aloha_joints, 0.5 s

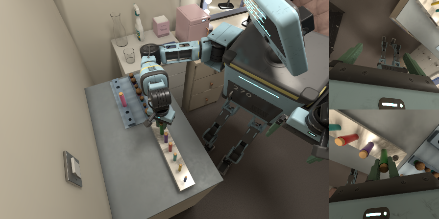R joints 107 48 -77 108 88 -98 40, 480 -236 115, 0 0 -100, 33 -94 0, 20. L joints 147 43 -83 114 126 -106 77, 362 180 343, 0 0 -100, 0 -100 0, 110. Torso joints 429. Base. Camera 758 58 818, -41 -40 -82, -69 73 -1
[2.569, 0.754, -1.442, 1.987, 2.191, -1.851, 1.353, 1.00, 1.867, 0.845, -1.349, 1.889, 1.533, -1.718, 0.693, 0.18, 0.429, 0.000, 0.000, 0.000]

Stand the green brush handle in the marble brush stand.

[2.569, 0.754, -1.442, 1.987, 2.191, -1.851, 1.352, 1.00, 1.843, 0.846, -1.358, 1.890, 1.509, -1.698, 0.690, 0.00, 0.429, 0.000, 0.000, 0.000]
